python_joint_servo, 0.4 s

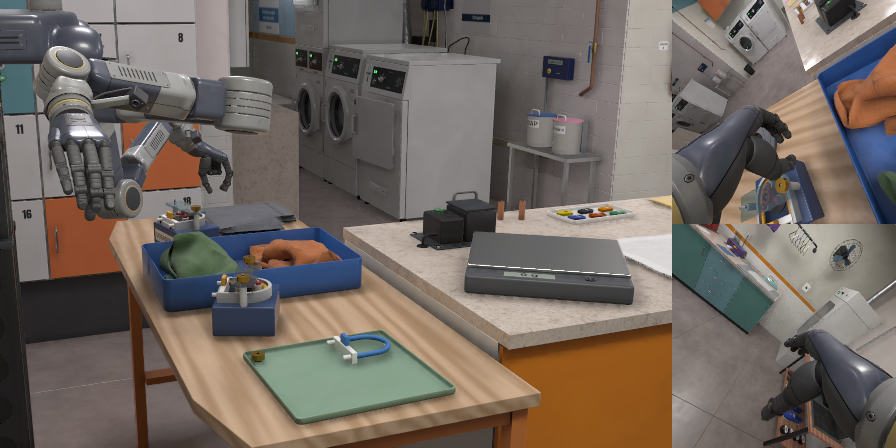R joints 37 90 75 123 -43 -85 -75, 83 -627 425, 0 -34 -94, 14 -93 34, 96, tips 15 -12 123, 21 106 124, 4 106 125, -13 107 122, -28 104 102. L joints 25 19 26 101 13 -82 -33, 430 477 196, 6 6 -100, -95 -30 -8, 26, tips 15 -27 124, 24 -68 125, 6 -69 125, -10 -40 66, -21 -39 59. Torso joints 706. Base. Camera 48 -1781 699, 29 92 -26, 95 -30 1
right.servo_j([0.638, 1.574, 1.317, 2.145, -0.759, -1.491, -1.316])
right.gripper.move(0.096)
right.move_thumb(0.015, -0.012, 0.123)
right.move_index(0.021, 0.106, 0.124)
right.move_middle(0.004, 0.106, 0.125)
right.move_ring(-0.013, 0.107, 0.122)
right.move_little(-0.028, 0.104, 0.102)
left.servo_j([0.445, 0.326, 0.449, 1.771, 0.231, -1.438, -0.577])
left.gripper.move(0.026)
left.move_thumb(0.015, -0.027, 0.124)
left.move_index(0.024, -0.068, 0.125)
left.move_middle(0.006, -0.069, 0.125)
left.move_ring(-0.010, -0.040, 0.066)
left.move_little(-0.021, -0.039, 0.059)
torso.move(0.706)
base.move(0.000, 0.000, 0.000)

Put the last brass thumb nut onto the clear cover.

left.servo_j([0.231, 0.034, 0.330, 1.901, 0.427, -0.945, -0.614])
left.gripper.move(0.028)
left.move_thumb(0.015, -0.026, 0.124)
left.move_index(0.024, -0.068, 0.126)
left.move_ring(-0.010, -0.040, 0.067)
left.move_little(-0.021, -0.039, 0.060)
